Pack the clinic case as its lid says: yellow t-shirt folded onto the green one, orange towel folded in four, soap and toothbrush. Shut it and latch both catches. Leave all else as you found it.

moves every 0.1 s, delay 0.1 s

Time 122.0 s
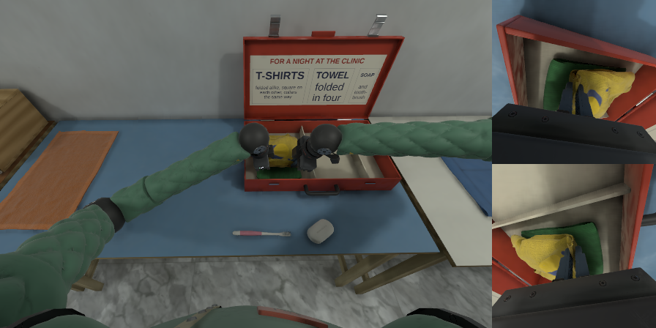C551 R546659377477592533493532406007e669569312 L520658378522591534491467594007e396647316 E500550

hold
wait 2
Le499495505
Le493485512
Le489477518
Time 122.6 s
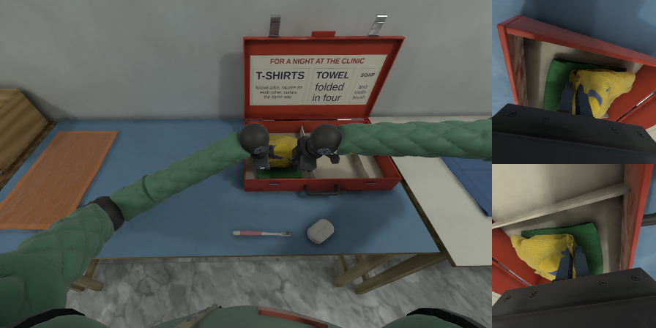C551 R546659377477592533493532406007e669569312 L520658378522591534491467594007e395644318 E500550

Le488474519
Le489474519
L499498499e490473518
Le493476516
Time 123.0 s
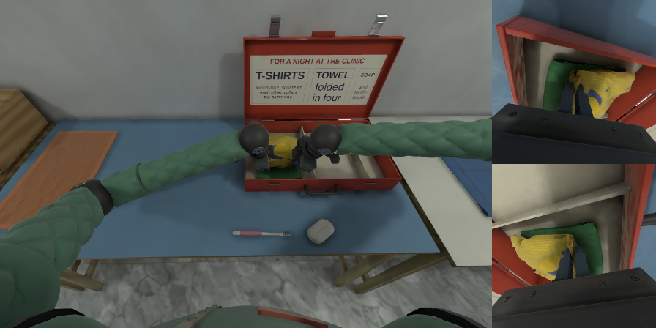C551 R546659377477592533493532406007e669569312 L520658378522591534491467594007e389633325 E500550

hold
hold
hold
hold
L499499499500501500500
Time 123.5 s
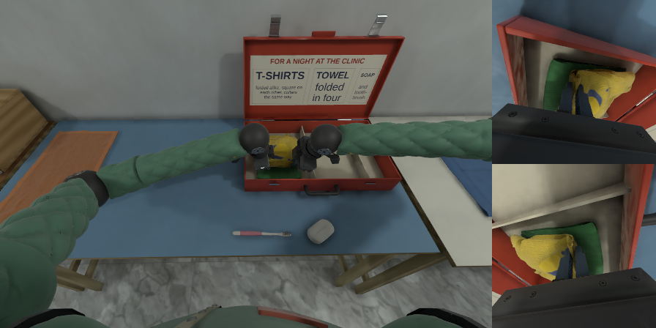C551 R546659377477592533493532406007e669569312 L520658378522591534491467594007e388630327 E500550

hold
R499499498499499499500 L499499498499502500500
R499500497499498499500 L499500497499504501500
R499500497499498500500 L499500498498505501500
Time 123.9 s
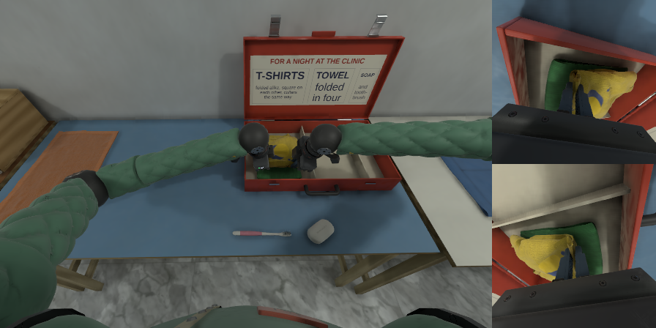C551 R546659377477592532494531405007e669569312 L520658377523592532494468595007e388630328 E500550

R500500497499498500500 L499501497498506501500
R500500497499498499500 L499501496498506501500
R499501497499498499500 L499501495498506501500
R498501497499498499500 L499501496498505501500
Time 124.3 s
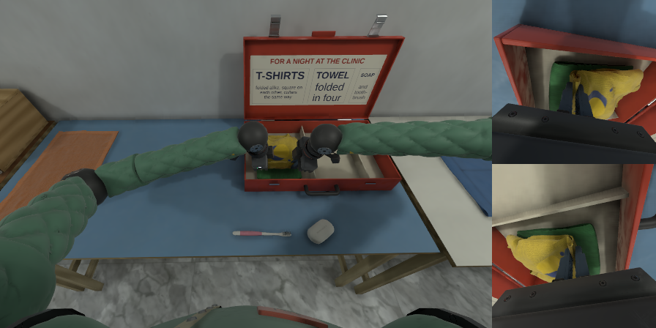C551 R546660376477593530497530405007e669569312 L520659376523593527503471596007e387628328 E500550

R499501496499498499500 L499501496498505501500e501495505
R499500496499498499500 L499502496498505501500
R499500496499498499500 L499501496499504501500
R499501496499498500500 L499501496499503501500
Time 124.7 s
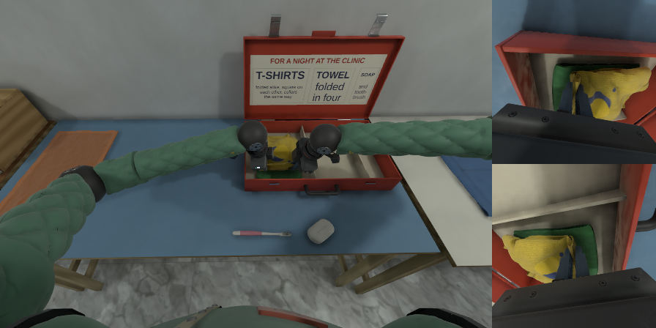C551 R546660375477594527500528404007e669569313 L520660375524594523510474596007e386626329 E500550

R500501496499498500500 L499501496499503501500
R500501496 L499502495498504500500
R499501496500499499500 L499502495498503500500
R499502495499498499500 L499502496499503501500
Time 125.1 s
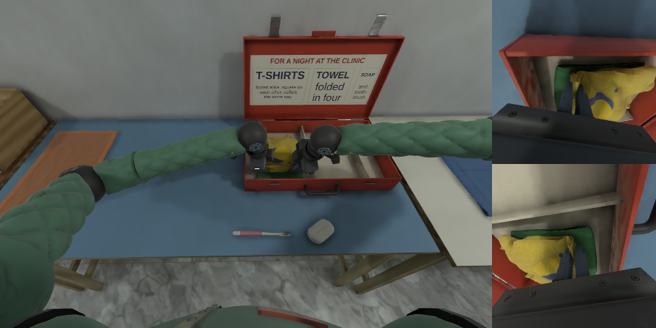C551 R546661374477594526502527404007e669569312 L520661374524595520515477596007e386626329 E500550

R499501496 L499501496
R499501496 L499501495499502500500
R499501495500499500500 L499502495499502500500
R499500496 L499502496
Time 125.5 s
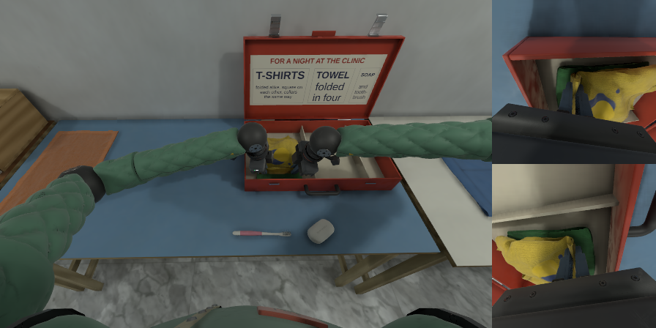C551 R546663372476594524504526404007e669569312 L520662372524595518518478596007e386627329 E500550

R499500497 L499501496500501500500
R499500497 L499500497
L499500498
hold
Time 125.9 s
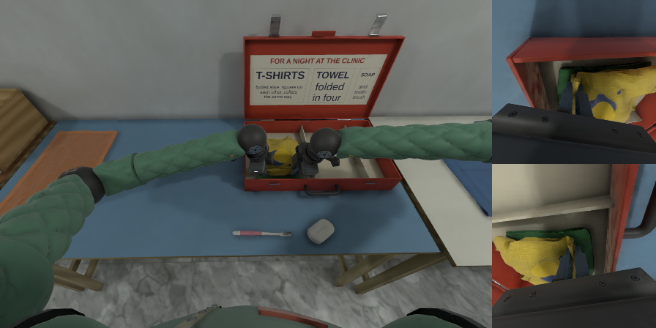C551 R546663371476594524505526404007e669570312 L520663371524595518518478596007e386627329 E500550

hold
R499499499499499499500
hold
R499499499500500500500
hold
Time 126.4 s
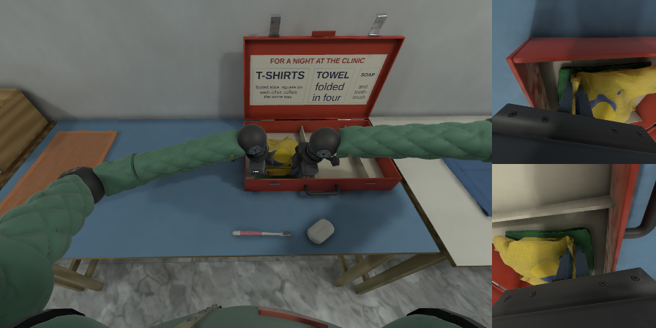C551 R546663371477594523505525403007e669570312 L520663371524595518518478596007e386627328 E500550

hold
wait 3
R499500499
hold
hold
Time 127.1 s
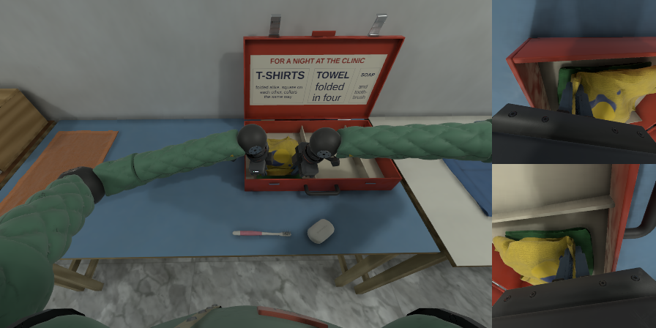C551 R546663371477594523505525403007e669570312 L520663371524595518518478596007e386627329 E500550

hold
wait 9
Le501493505
Le498481512
Le496474516
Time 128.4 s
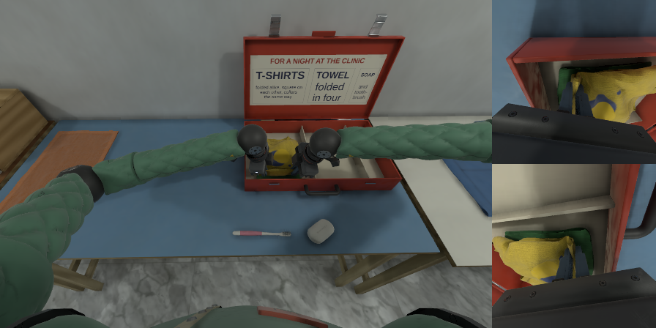C551 R546664371477594523505525403007e669570312 L520663371524595518518477596007e385623331 E500550

Re497498504 L499499499499501500500e497472517
Le498472516
Le499470516
Le500471515
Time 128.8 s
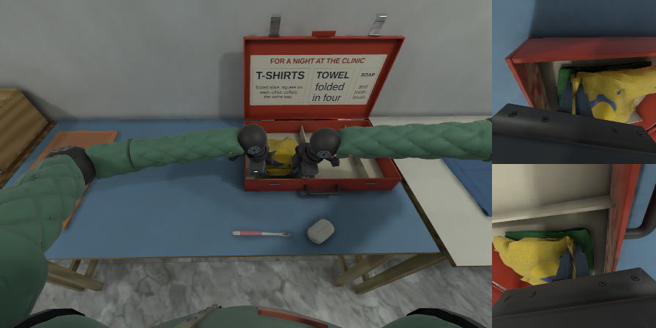C551 R546664371477594523505525403007e669569313 L520663371524596517519478596007e383610337 E500550

Le501471515
Le502472514
Le502477511
hold
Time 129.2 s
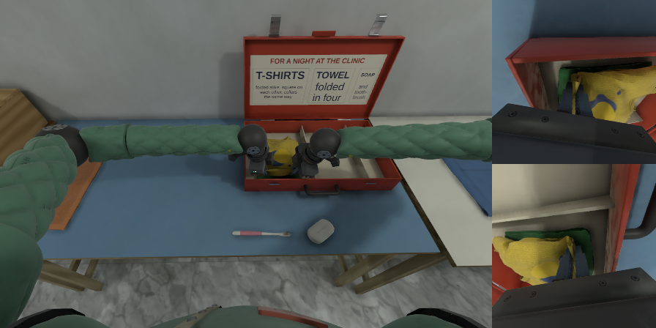C551 R546664371477594523505525403007e669569312 L520663371524596517519478596007e382598343 E500550

hold
R499498498500500500508 L499499497500500500510
R499498497500500500513 L499498497500500500513e502498502
R499498497 L499498497
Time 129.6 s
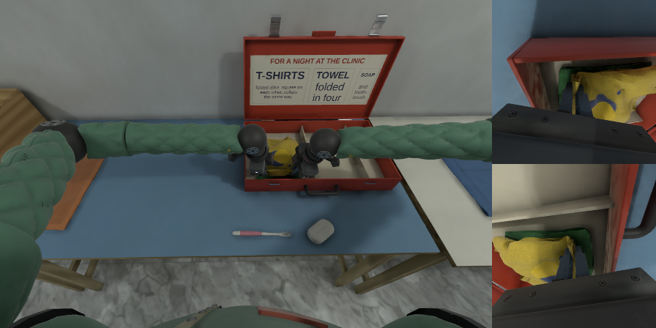C551 R546663371476594523505525403010e669569312 L520663371524596517519478596020e382597343 E500550

R499498497500500500516 L500497497500500500505
R499497497
L499498497
hold
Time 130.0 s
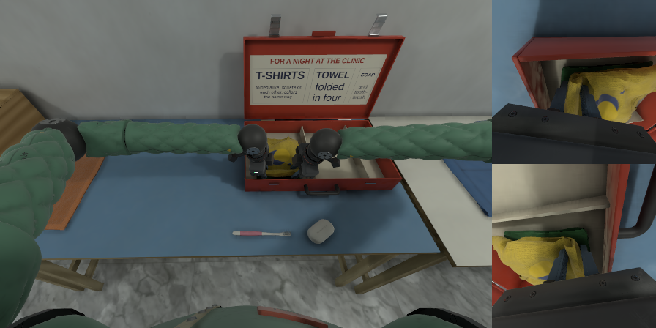C551 R546663370476594523505525403026e669569312 L520663370524596517519478596025e382597343 E500550

R499498499 L499498498
R499497498 L499497499
R500495498 L499496498
R500494498 L499494497
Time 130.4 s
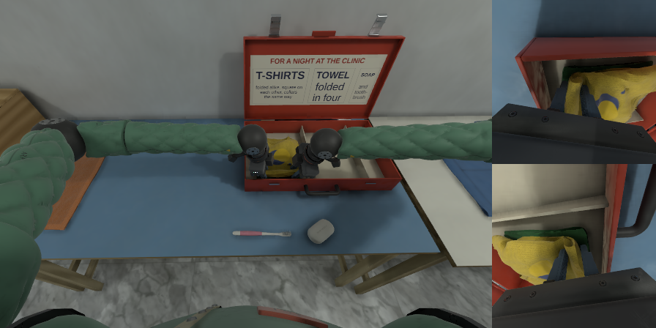C551 R546662370476594523505525403026e669569311 L520662369524596517519478596025e382597343 E500550

R500492497 L499492497
R500491497 L499491497
R500489497 L498490496
R501487496 L497487496
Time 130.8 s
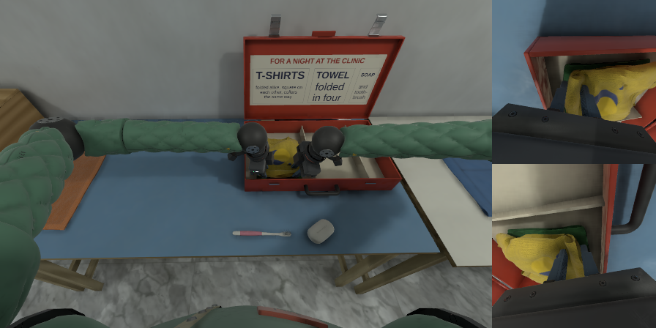C551 R547659369476594523505525403026e670567310 L519659368524596517519478596025e381595343 E500550

R502486495 L497486496
R503485495e502493498 L496484496
R503483495e502492498 L495483497
R504481495e504491496 L493481497
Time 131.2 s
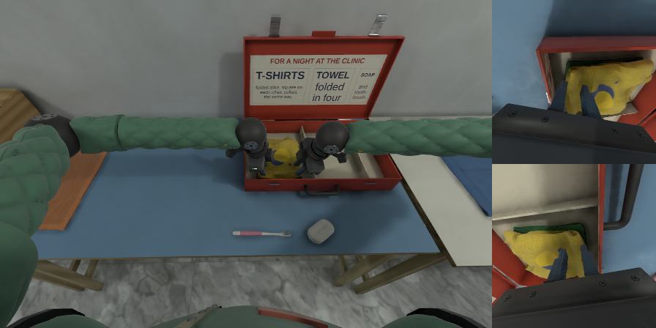C551 R548654368476594524505525403026e672565309 L518654367524596517519478596025e380594344 E500550

R505482495 L493481497
R506481495500499499500 L493480499e495489501
R506482495500498499504 L492480500500501500505e495487501
R507482495499496499500 L489479501499504501500
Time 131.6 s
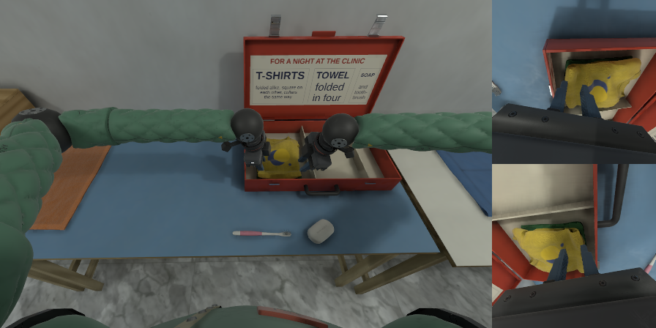C551 R551645366477594523506525403026e675560304 L515645367524596517519478596028e377587344 E500550

R509482495498494499511 L487479501499506502508
R510482495498491498500 L486479503498508502500
R512482495497489497517 L484479505498510502507
R513482495497487496500 L481478507498512502500
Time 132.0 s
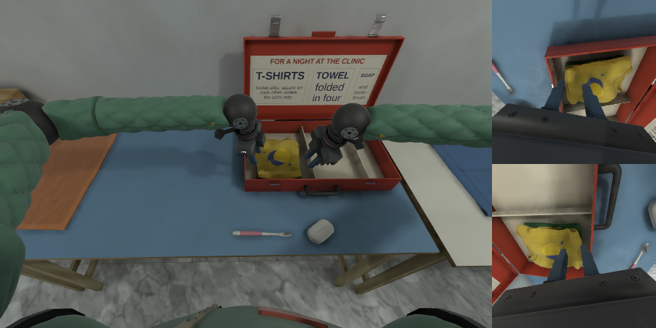C551 R556638364477596517519522404026e679556300 L509636369523597512531481593043e372581343 E500550

R513483495497485496524 L480479507497514503506
R515483495497483496500e503489497 L479479508497515504500
R516483494497483495504e502488497 L479479509498515503504e498491499
R515483494498483495500 L479480508498515503500e492483498
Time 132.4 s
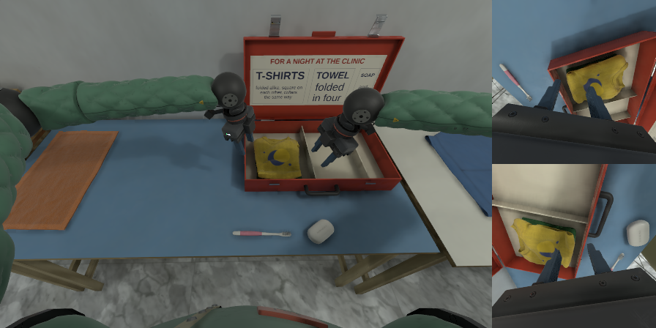C551 R563631362480598508543516411054e681551296 L500627373520598503552487585053e367574341 E500550

R514483495498483495500 L477481508498515503500
R513483495498484496500 L477480509498515503500
R513483494499485496500 L478482509498514502500
R513483494500485496500 L478482509498513501500
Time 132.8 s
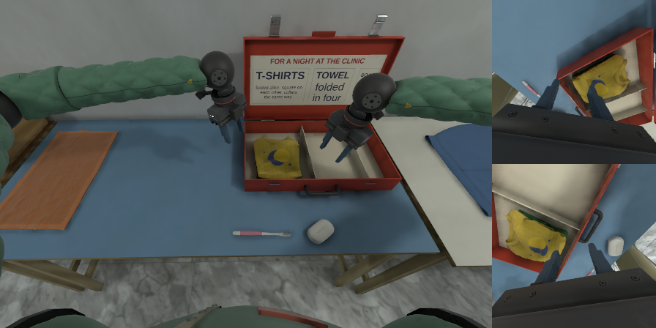C551 R569624360485599501564510424054e683548293 L491619377516599496570491571053e362566339 E500550

R512483495500485496500 L477482509499514502500
R512483495500485496500 L477482509499514502500
R512484494500485497500 L476483509498514501500
R512484494500484497500 L475483510498514501500
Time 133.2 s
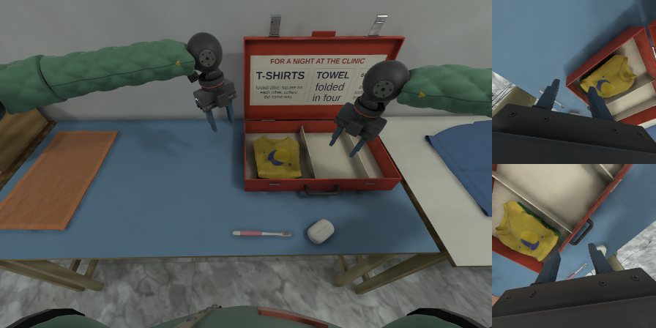C551 R575618358490600498580507441054e684546289 L481612381513599491583495555053e358562336 E500550

R511483494500484497500 L475483511499514501500
R511484494501484497500e502493496 L474484511499515501500
R511484494501484497500 L473485511498515501500
R510484494501484497500 L474485511498514501500
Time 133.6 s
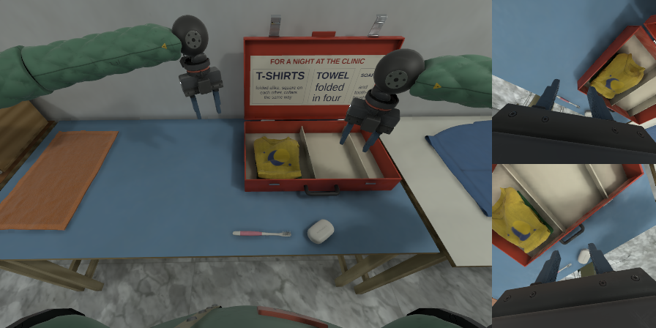C551 R581611356495600498593504463054e686544285 L470606386509599486594497535053e354559334 E500550

R510486494501484498500 L475486511498514501500
R509487495501486498500 L477487510498513501500
R508488496501487498500 L479489509498512501500
R506490496501489499500 L481491507499510501500
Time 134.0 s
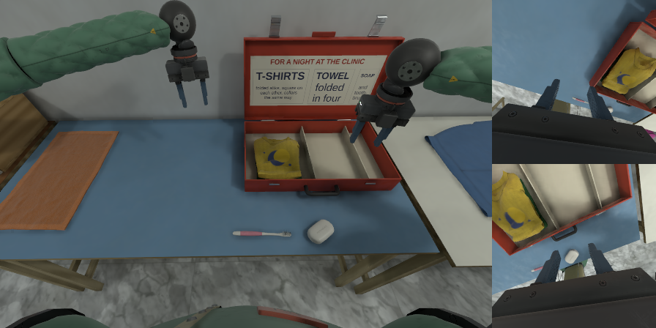C551 R585606354498600499599501484054e688543281 L460601391504598481599499516053e353556332 E500550

R505491496501490499500 L483492507499509501500
R504492496501492499500 L485493505499508501500
R503493497501494499500 L488494504500506500500
R502494497500495499500 L491495503500504500500
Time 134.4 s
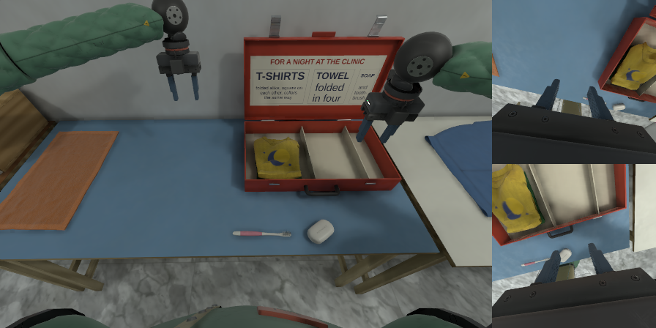C551 R587603353500600500600500497054e689543278 L454598394501598480600500504053e351555331 E500550

R501496498500496500500 L494496502499503500500
hold
hold
hold
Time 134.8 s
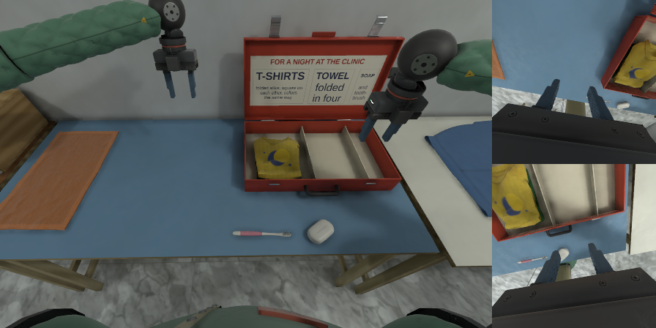C551 R588603353500600500600500501054e689543277 L453597395500598479600500501053e351555331 E500550

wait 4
L499500499
hold
hold
hold
R496500500
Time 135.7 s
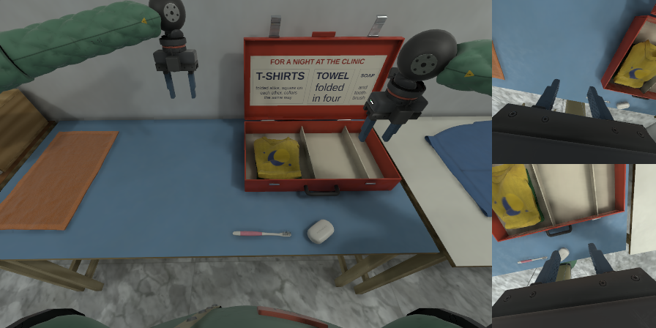C551 R588603353500600500600500501054e689543277 L453598395500598479600500501053e351555331 E500550

R493502502
R489504505
R486506507500500499503e491497523
R482509509e488496528 Le504498504
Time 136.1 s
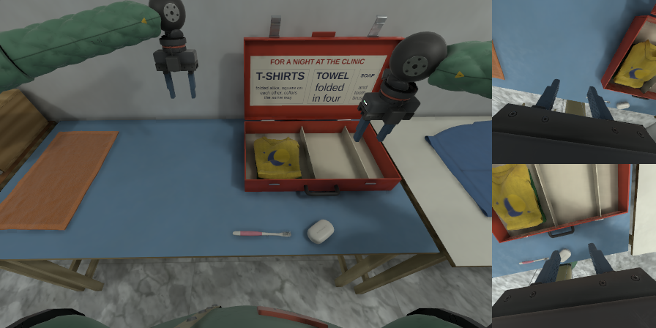C551 R584605355500600500600500501054e687543283 L453598395500598479600500501053e351555331 E500550

R480510512e485498531
R476513513e484500534
R473514515e480501538 L499498498
R470516517e477502541
